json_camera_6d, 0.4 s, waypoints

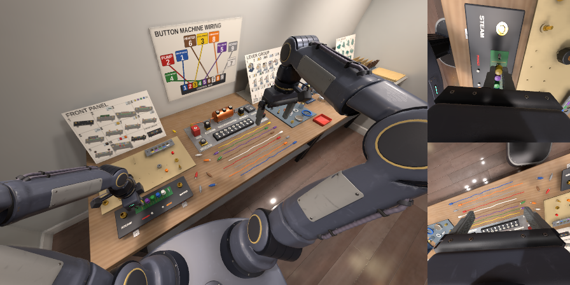R 222 -91 541, 0 66 75, -95 23 -20, 110. L -314 252 606, 0 65 76, -53 -64 55, 15. Base. Camera 704, 0 -66 -75
{"right": {"position": [0.222, -0.091, 0.541], "rotation": [0.309, 0.717, -0.625, -0.951, 0.232, -0.204], "gripper": 0.110}, "left": {"position": [-0.314, 0.252, 0.606], "rotation": [-0.849, 0.398, -0.348, -0.528, -0.643, 0.554], "gripper": 0.015}, "base": [0.000, 0.000, 0.000]}

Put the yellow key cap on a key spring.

{"right": {"position": [0.222, -0.091, 0.541], "rotation": [0.309, 0.717, -0.625, -0.951, 0.232, -0.204], "gripper": 0.110}, "left": {"position": [-0.314, 0.258, 0.614], "rotation": [-0.849, 0.397, -0.348, -0.528, -0.644, 0.554], "gripper": 0.000}, "base": [0.000, 0.000, 0.000]}
